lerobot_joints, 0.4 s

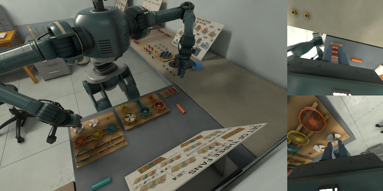R joints 97 97 -123 127 -85 76 -111, 220 -349 26, -27 25 -93, -68 -74 0, 20. L joints 110 68 -122 125 -91 75 130, 361 284 91, 0 -1 -100, 97 -25 0, 19. Torso joints 379. Base. Camera 730 -356 592, -54 48 -69, 67 74 -2
{"right_j1.pos": 96.7, "right_j2.pos": 96.6, "right_j3.pos": -123.1, "right_j4.pos": 126.6, "right_j5.pos": -85.4, "right_j6.pos": 76.0, "right_j7.pos": -110.7, "right_grip.pos": 18, "left_j1.pos": 110.4, "left_j2.pos": 67.9, "left_j3.pos": -122.2, "left_j4.pos": 124.5, "left_j5.pos": -90.7, "left_j6.pos": 74.6, "left_j7.pos": 129.8, "left_grip.pos": 17, "t1.pos": 379.2, "forward.pos": 0.0, "left.pos": 0.0, "turn_left.pos": 0.0}

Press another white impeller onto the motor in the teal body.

{"right_j1.pos": 95.8, "right_j2.pos": 96.0, "right_j3.pos": -123.9, "right_j4.pos": 126.2, "right_j5.pos": -86.1, "right_j6.pos": 74.2, "right_j7.pos": -110.7, "right_grip.pos": 18, "left_j1.pos": 110.4, "left_j2.pos": 67.9, "left_j3.pos": -122.3, "left_j4.pos": 124.5, "left_j5.pos": -90.8, "left_j6.pos": 74.6, "left_j7.pos": 129.8, "left_grip.pos": 17, "t1.pos": 379.2, "forward.pos": 0.0, "left.pos": 0.0, "turn_left.pos": 0.0}
